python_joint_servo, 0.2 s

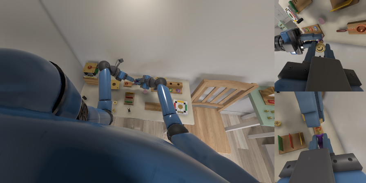R joints -32 23 66 48 -58 -90, 521 227 911, 10 81 -58, 93 13 35, 18. L joints 29 7 100 47 -102 146, 502 267 948, 35 -63 -70, 41 77 -49, 29. Torso joints 737. Base. Camera 89 27 1644, 43 19 -88, 41 -91 0
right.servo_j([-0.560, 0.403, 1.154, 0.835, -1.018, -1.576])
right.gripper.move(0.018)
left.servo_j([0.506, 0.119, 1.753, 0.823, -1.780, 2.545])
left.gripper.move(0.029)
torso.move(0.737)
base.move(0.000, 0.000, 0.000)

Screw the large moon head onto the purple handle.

right.gripper.move(0.000)
left.servo_j([0.506, 0.119, 1.751, 0.824, -1.779, 2.543])
left.gripper.move(0.025)
